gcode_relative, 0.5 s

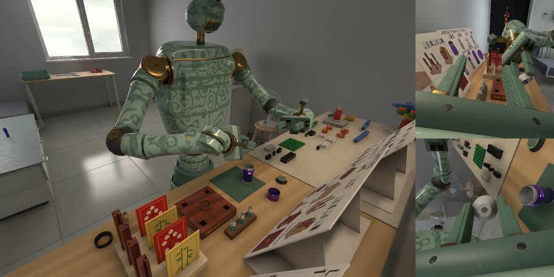R 437 -85 190, -10 90 -41, 47 -32 -82, 34. L 516 44 252, 16 -98 12, -96 -18 -19, 52. Base. Camera 824 -609 533, -67 59 -45, 66 76 1

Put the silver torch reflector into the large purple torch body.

T1 G91 G1 X58.9 Y52.1 Z37.4 A13.2 B9.1 C-10.3 S23.6
